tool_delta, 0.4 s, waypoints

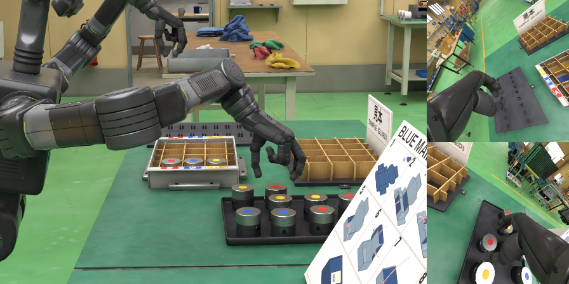R 125 413 1300, 2 100 -1, 97 -2 -22, 59, tips 15 10 124, 24 83 125, 6 84 126, -10 40 66, -21 39 59. L -126 229 1873, 0 100 0, -99 0 -17, 13, tips 15 -32 124, 23 -61 125, 6 -61 125, -10 -40 65, -21 -39 60. Base. Camera 486, 0 26 97, 100 2 0

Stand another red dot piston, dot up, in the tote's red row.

R501499528499500500501t500500500i500500500m500500500r500500500l500500500 Lt500499500i500500500m500500500r500500501l500500499 B500500500
